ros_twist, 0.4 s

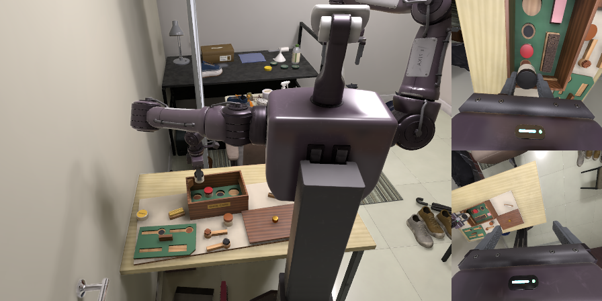R 476 -122 1457, 0 0 -100, 0 -100 0, 110. L 373 429 968, 0 0 -100, -97 -26 0, 41. Base. Camera -655 174 1878, 80 10 -60, 10 -99 -3

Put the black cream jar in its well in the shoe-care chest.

right_twist: {linear: {x: 0.001, y: -0.001, z: 0.000}, angular: {x: 0.00, y: 0.00, z: 0.00}}
right_gripper: {position: 0.110}
left_twist: {linear: {x: 0.055, y: -0.174, z: -0.110}, angular: {x: 0.00, y: 0.00, z: 0.00}}
left_gripper: {position: 0.031}
cmd_vel: {linear: {x: 0.000, y: 0.000}, angular: {z: 0.000}}
